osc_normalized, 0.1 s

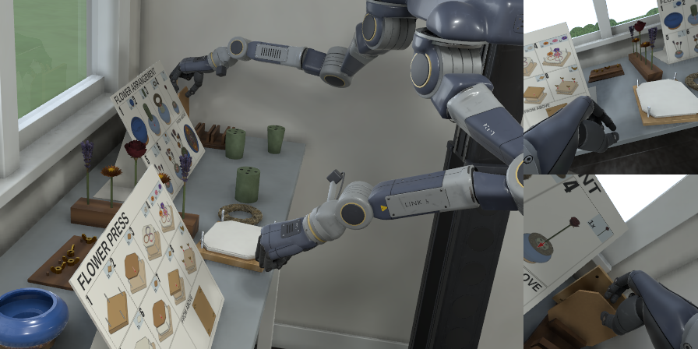R 565 -669 156, 28 -31 -91, 94 -12 33, 22, tips 15 28 124, 24 65 125, 6 65 125, -10 40 66, -21 39 60. L 360 233 73, 4 -40 -92, -100 6 -7, 0, tips 14 -38 125, 16 -55 126, 6 -43 74, -10 -40 66, -22 -39 60. Base. Camera 534 1426 730, -10 -92 -37, -99 8 9

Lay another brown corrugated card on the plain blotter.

[-0.002, -0.003, -0.012, 0.000, 0.000, 0.000, 0.54, 0.000, 0.000, 0.000, 0.000, 0.000, 0.000, 0.000, 0.000, 0.000, 0.000, 0.000, 0.000, 0.000, 0.000, 0.000, 0.000, 0.000, 0.000, 0.000, 0.000, 0.000, 1.00, 0.000, 0.000, 0.000, 0.000, 0.000, 0.000, 0.000, 0.000, 0.000, 0.000, 0.000, 0.000, 0.000, 0.000, 0.000, 0.000, 0.000, 0.000]
